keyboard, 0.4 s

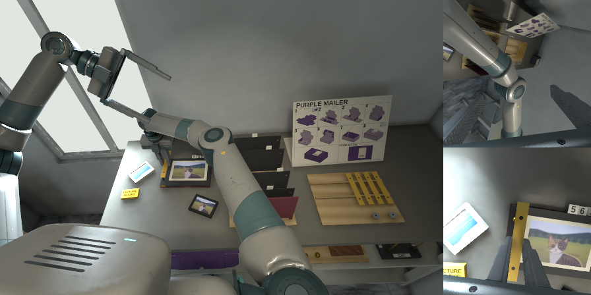R -311 831 678, 0 100 0, 100 0 -3, 20. L -212 393 555, 83 54 -15, 55 -72 42, 126. Base. Camera 907, -5 74 67, 100 6 0

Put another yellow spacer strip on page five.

R> a3 f9 s2 x20
